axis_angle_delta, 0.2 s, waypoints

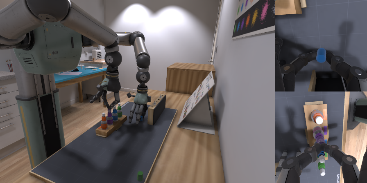R 418 -18 143, -12 1 -99, -99 1 12, 0, tips 0 -7 145, 23 94 137, 0 6 147, -23 97 134. L 529 131 39, 0 -5 -100, 17 98 -5, 13, tips 0 17 145, 23 -78 145, 0 -14 146, -23 -78 145. Base. Camera 815 -634 440, -36 89 -29, 92 38 2

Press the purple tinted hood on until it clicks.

right position: -0.1 0.0 0.1; rotation: 0.40 -0.92 -0.04 0.7; gripper: 0.9; thumb: 0.0 -1.3 0.0; index: 0.0 0.7 -0.6; middle: 0.0 1.1 -0.1; ring: 0.0 0.4 -0.4
left position: 0.0 -0.1 1.2; gripper: 0.1; thumb: 0.0 -0.7 -0.3; index: 0.0 0.0 0.0; middle: 0.0 1.2 -0.4; ring: 0.0 0.0 0.0
base: 0.0 -0.1 0.0
